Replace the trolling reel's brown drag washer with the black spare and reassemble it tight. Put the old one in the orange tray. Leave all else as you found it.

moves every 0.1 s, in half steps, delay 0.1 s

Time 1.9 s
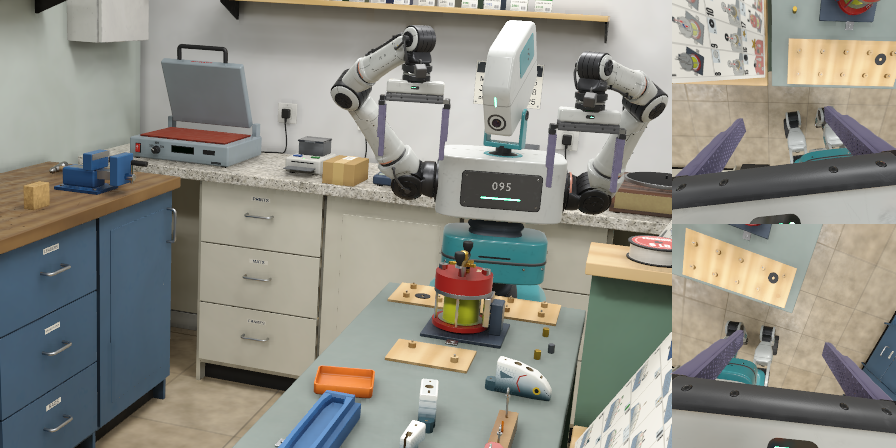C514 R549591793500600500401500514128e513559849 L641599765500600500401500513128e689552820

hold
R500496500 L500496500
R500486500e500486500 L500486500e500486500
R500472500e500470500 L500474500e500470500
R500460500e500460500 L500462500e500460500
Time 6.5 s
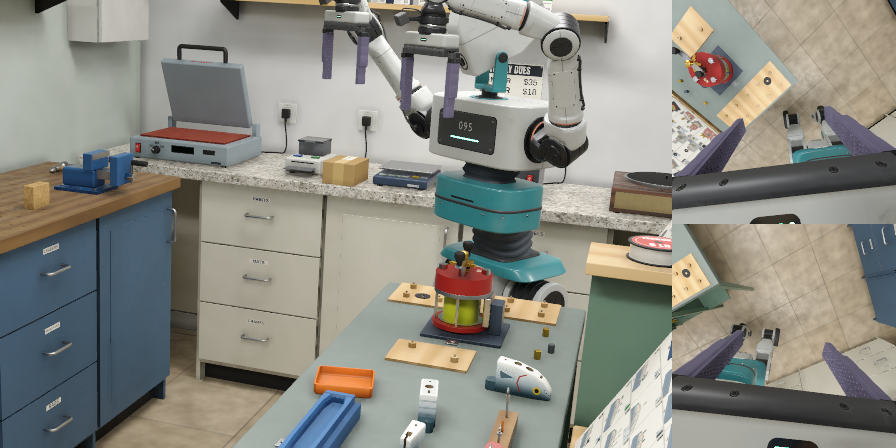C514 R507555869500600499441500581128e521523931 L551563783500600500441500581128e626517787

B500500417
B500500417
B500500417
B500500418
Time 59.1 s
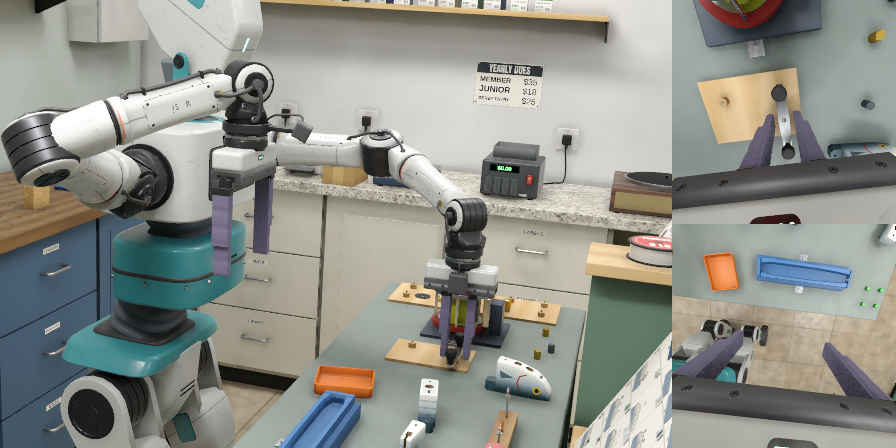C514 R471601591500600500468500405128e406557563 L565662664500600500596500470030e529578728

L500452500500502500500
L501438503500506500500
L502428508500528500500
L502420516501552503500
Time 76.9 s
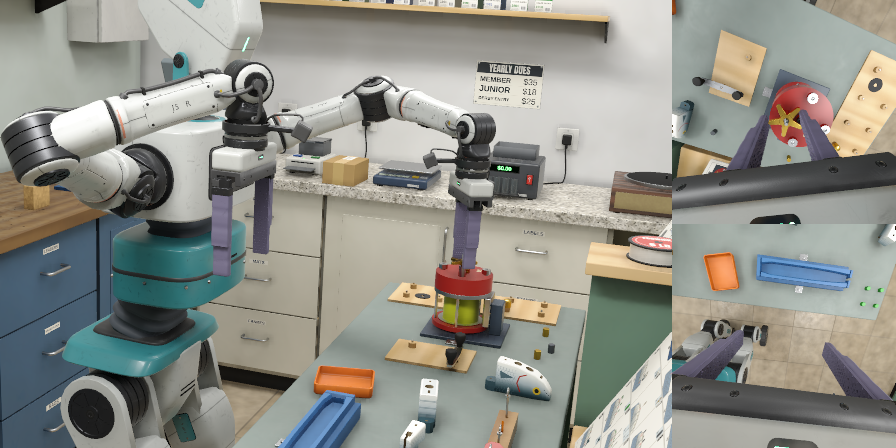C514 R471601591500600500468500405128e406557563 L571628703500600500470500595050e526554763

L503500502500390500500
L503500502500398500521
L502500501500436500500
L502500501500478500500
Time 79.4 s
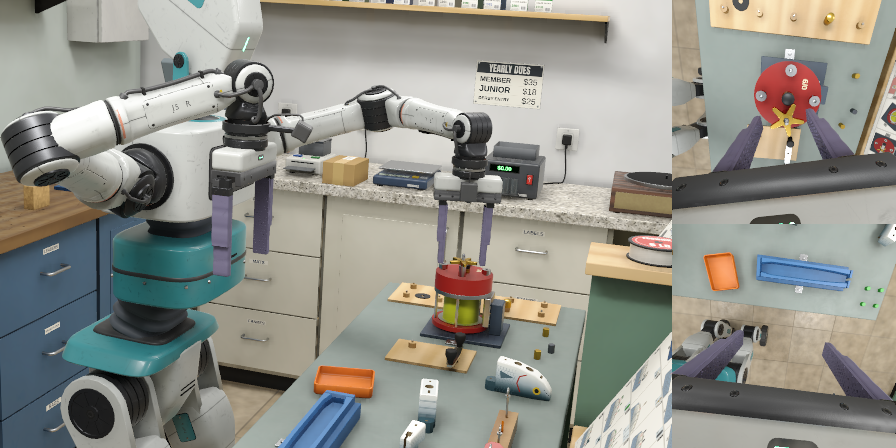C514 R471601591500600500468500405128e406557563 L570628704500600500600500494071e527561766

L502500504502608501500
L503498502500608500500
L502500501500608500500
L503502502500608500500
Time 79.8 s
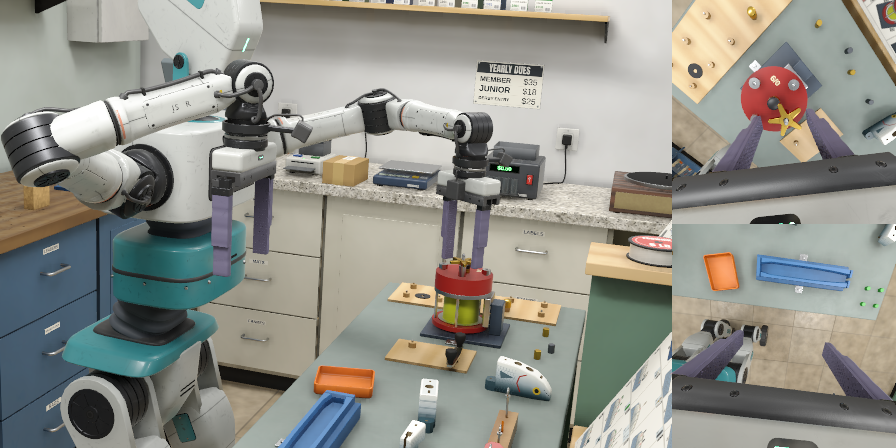C514 R471601591500600500468500405128e406557563 L570628705500600500554500416071e528563767

L504500501500610500500e503502495
L503500499500610500500
L503500499500608500500
L503500499500600500473
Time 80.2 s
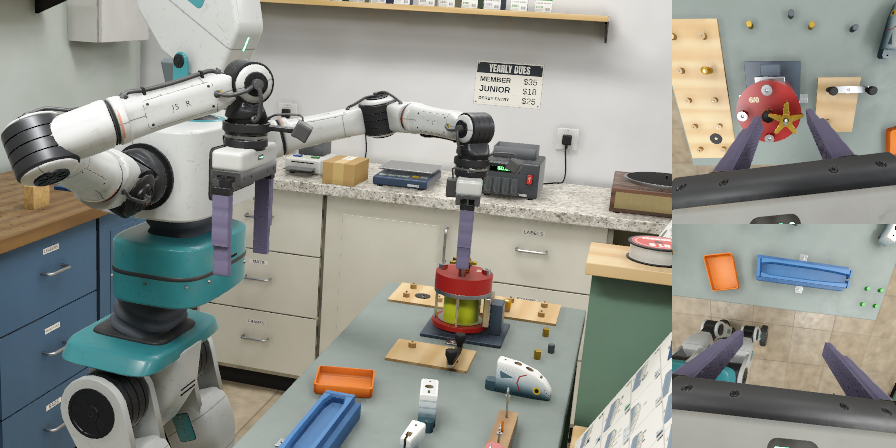C514 R471601591500600500468500405128e406557563 L571628705500600499473499404071e528564767

L503500499501562498500
L501500498501522498500
hold
hold
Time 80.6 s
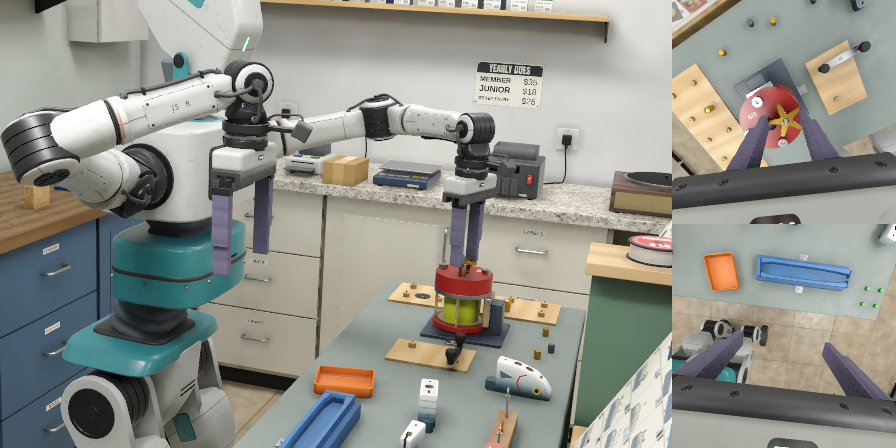C514 R471601591500600500468500405128e406557563 L571628705500600500439500421050e528566766

hold
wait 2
L499500502500452500500
L497500501500406500500
L497500501500392500500e497488501
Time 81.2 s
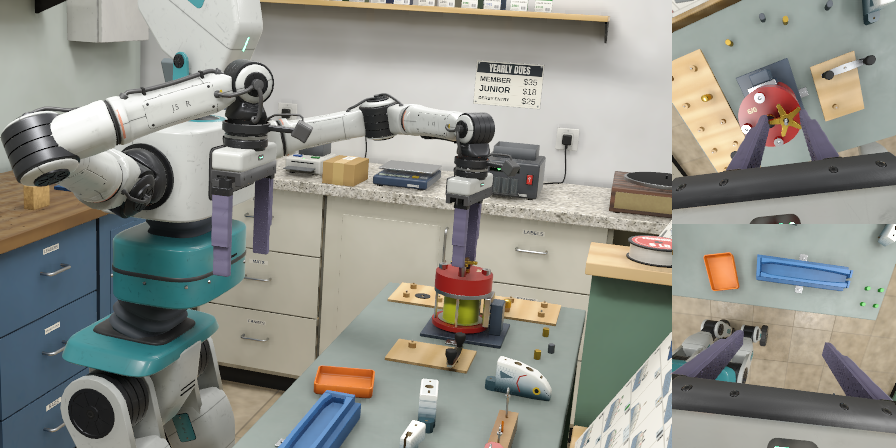C514 R471601591500600500468500405128e406557563 L571628705500600500461500408050e528565767

L497500501500390500500
L496500499500390500500
L496500499500390500500
L497500498500390500500e497488498
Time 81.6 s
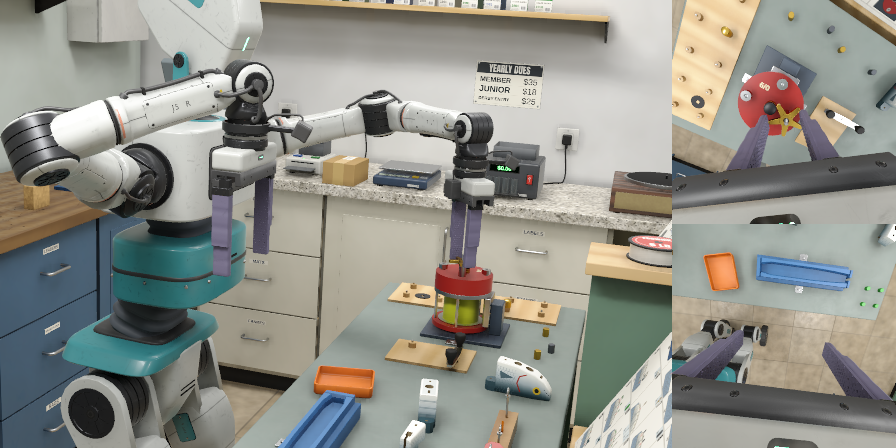C514 R471601591500600500468500405128e406557563 L571628705500600500542500409050e528563767

L497500498500390500500
L498500496500390500500
L498500496500390500500
L498500496500390500500e496488499
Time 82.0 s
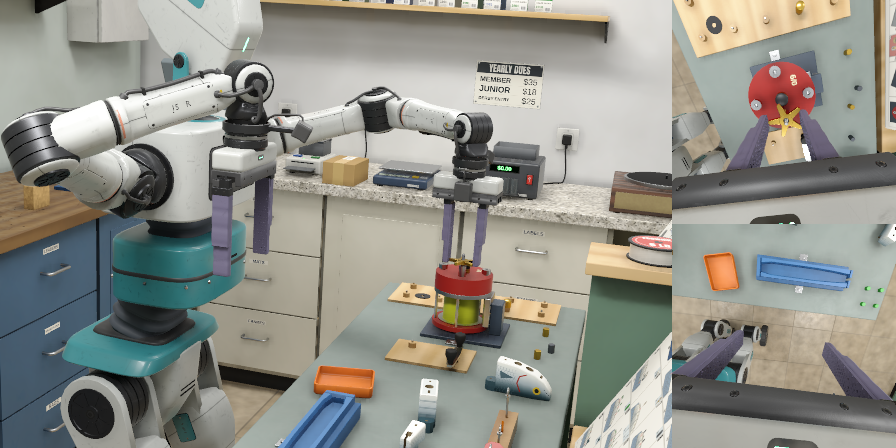C514 R471601591500600500468500405128e406557563 L570628704500600500596500471050e527561766

L499500497500390500500
L501500496500390500500
L501500496500390500500e494482494
L502500497500390500500
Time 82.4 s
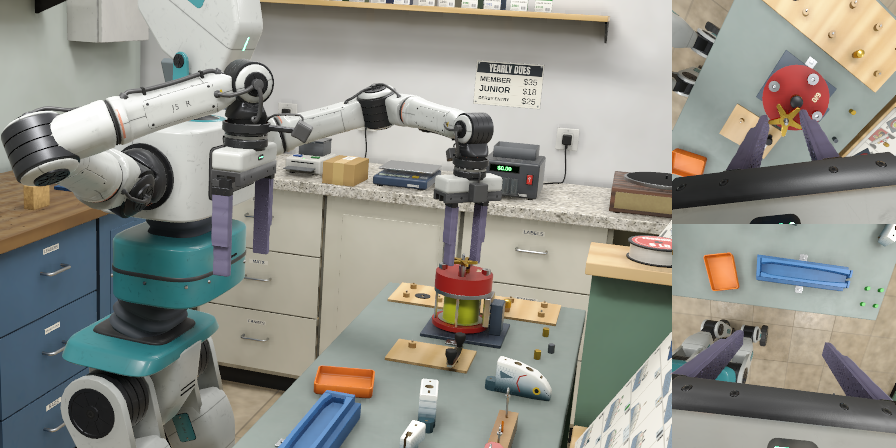C514 R471601591500600500468500405128e406557563 L570628704500600500585500553050e527559765

L502500497500390500500
L502500497500390500500
L503500499500390500500
L503500499500390500500
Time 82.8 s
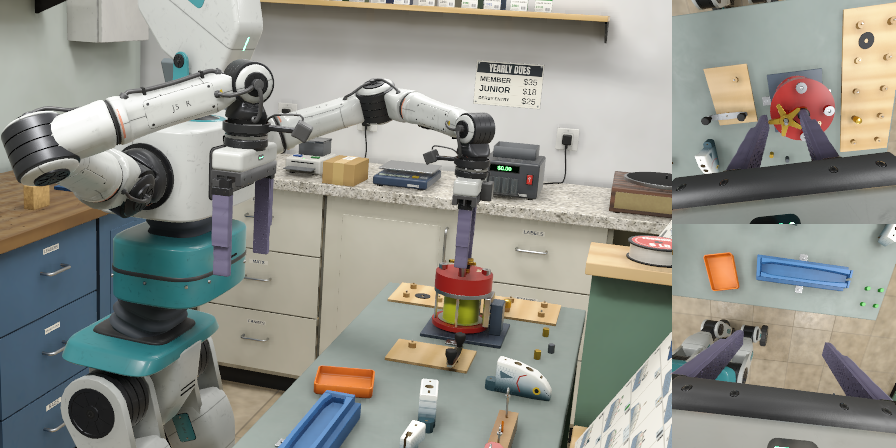C514 R471601591500600500468500405128e406557563 L571628703500600500517500599050e526556763

L503500499500390500500
L503500499500390500500e493482493
L503500502500390500500
L503500502500390500500
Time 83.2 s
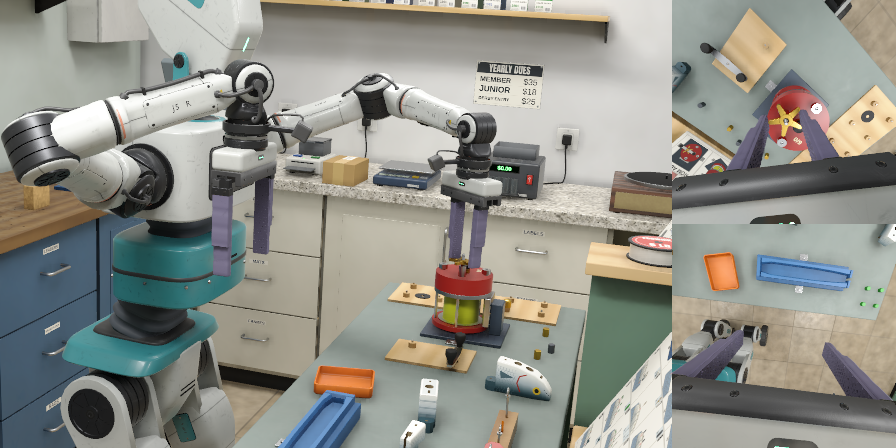C514 R471601591500600500468500405128e406557563 L571628703500600500437500578050e525553762

L503500502500396500521
L502500501500436500500
hold
L500500500500498500500
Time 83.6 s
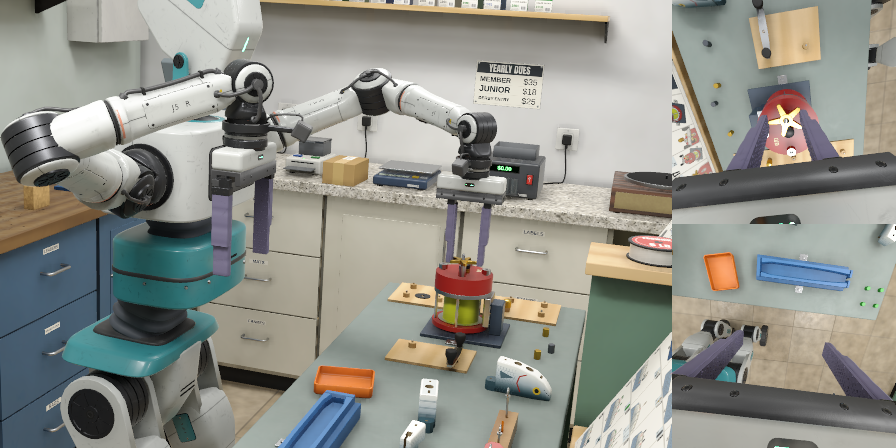C514 R471601591500600500468500405128e406557563 L572628704500600500404500529050e524551762

hold
hold
hold
hold
L500500500500546500500
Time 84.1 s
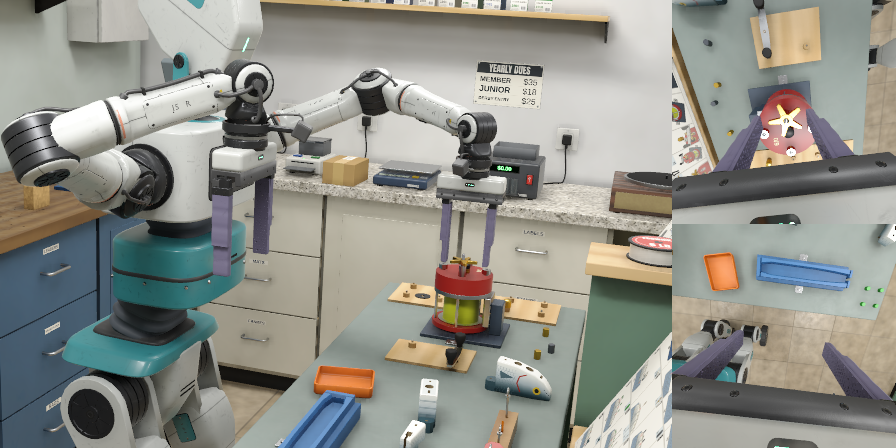C514 R471601591500600500468500405128e406557563 L572628704500600500404500529071e524551762

L499500497500592500500
L498500496500608500500
L498500496501610498500e503508502
L497500498500608500500
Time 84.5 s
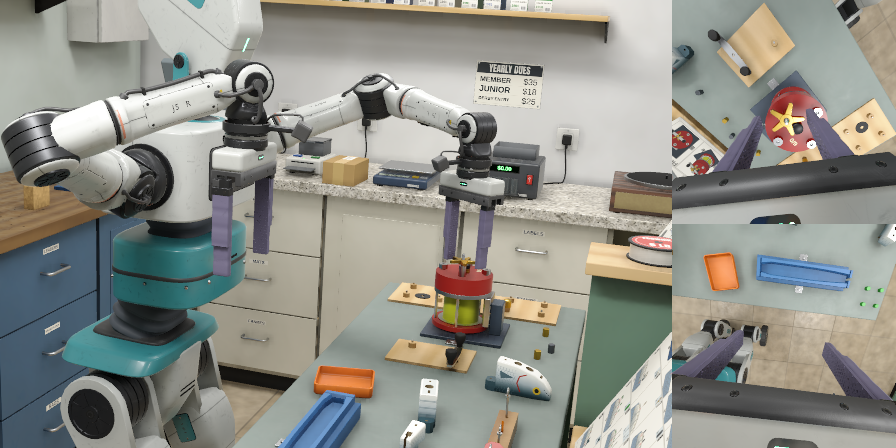C514 R471601591500600500468500405128e406557563 L571628703500600500442500582071e525553762

L496500499500608500500
L497502501500610500500
L497500501500610500500
L497500501500608500500e501506506
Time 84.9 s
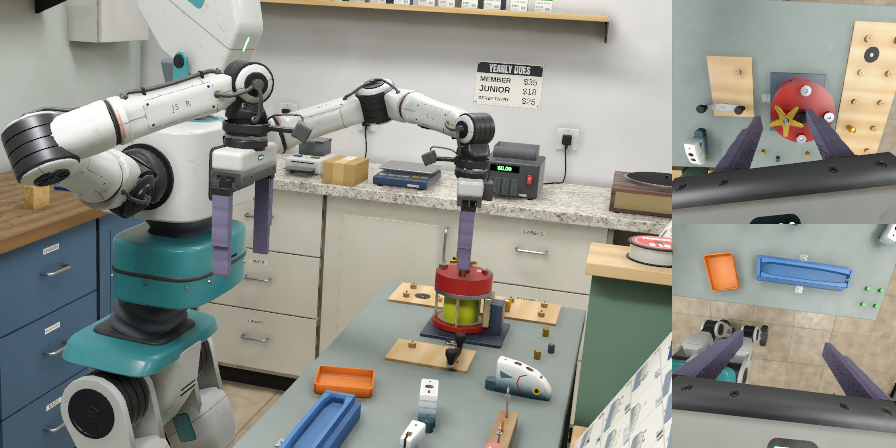C514 R471601591500600500468500405128e406557563 L571628703500600500512500599071e526556763

L496500502500608500500
L498500503500610500500
L498500503500610500500
L499500502500608500500
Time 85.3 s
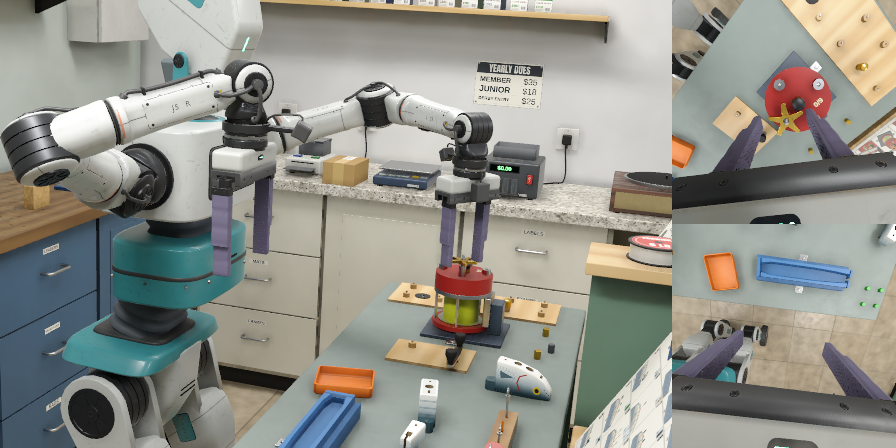C514 R471601591500600500468500405128e406557563 L570628704500600500582500557071e527558765

L499500504500608500500
L499500504500608500500e502508504
L501502503500608500500
L501500503502610501500
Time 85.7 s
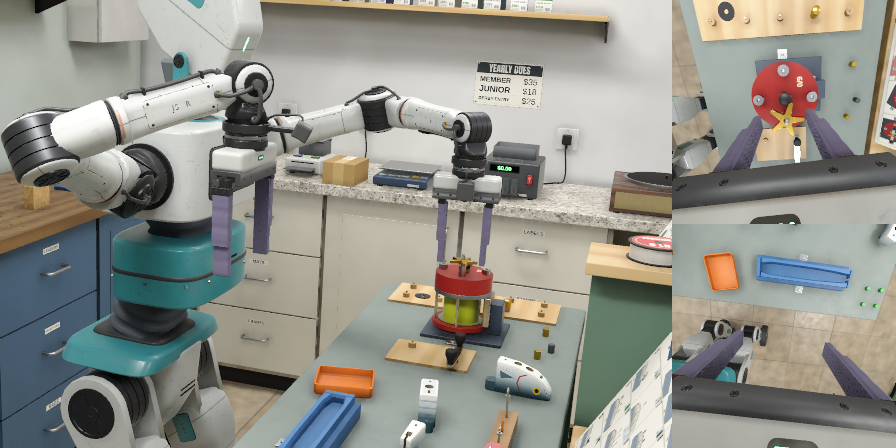C514 R471601591500600500468500405128e406557563 L570628704500600500598499478071e527561767

L503500502502610501500
L503500502500608500500e503506499
L503500502500608500500
L503500502500610500500
